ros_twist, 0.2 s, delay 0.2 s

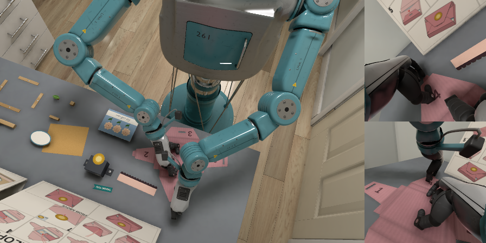R 474 -45 819, -6 50 -86, 99 12 0, 27, tips 16 18 106, 16 76 107, 6 44 74. L 607 -18 816, -1 0 -100, -100 2 1, 16, tips 17 -25 106, 17 -69 107, 6 -44 74. Base. Camera 718 -29 1733, -40 -3 -92, -19 98 5

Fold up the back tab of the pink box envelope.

right_twist: {linear: {x: 0.000, y: 0.000, z: 0.000}, angular: {x: 0.00, y: 0.00, z: 0.00}}
right_gripper: {position: 0.029}
right_thumb: {thumb_x: 0.000, thumb_y: 0.000, thumb_z: 0.000}
right_index: {index_x: 0.000, index_y: 0.000, index_z: 0.000}
right_middle: {middle_x: 0.000, middle_y: 0.000, middle_z: 0.000}
left_twist: {linear: {x: -0.008, y: 0.000, z: 0.000}, angular: {x: 0.00, y: 0.00, z: 0.00}}
left_gripper: {position: 0.016}
left_thumb: {thumb_x: 0.000, thumb_y: 0.000, thumb_z: 0.000}
left_index: {index_x: 0.000, index_y: 0.005, index_z: 0.004}
left_middle: {middle_x: 0.000, middle_y: 0.000, middle_z: 0.000}
cmd_vel: {linear: {x: 0.000, y: 0.000}, angular: {z: 0.00}}
